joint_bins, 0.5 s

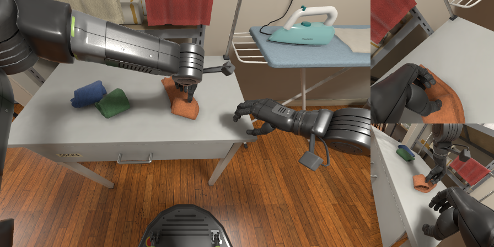R joints 125 84 -126 139 -117 23 -156, 409 -185 878, 28 28 -92, 65 65 39, 40, tips 15 19 125, 21 74 125, 4 75 125, -13 75 122, -27 77 109. L joints 123 10 -116 97 70 -66 97, 553 -17 870, 3 1 -100, -100 -5 -3, 37, tips 15 -21 125, 21 -73 126, 4 -72 126, -13 -73 121, -27 -75 109. Torso joints 183. Base. Head 0 46. Camera 153 -2 1253, 57 0 -82, 0 -100 0

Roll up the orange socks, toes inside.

128 128 128 128 129 128 128 107 128 128 128 128 128 128 128 128 128 128 128 128 128 128 128 128 133 139 129 128 119 121 98 128 128 128 128 128 128 128 128 128 128 128 128 128 128 128 128 128 128 128 128 128
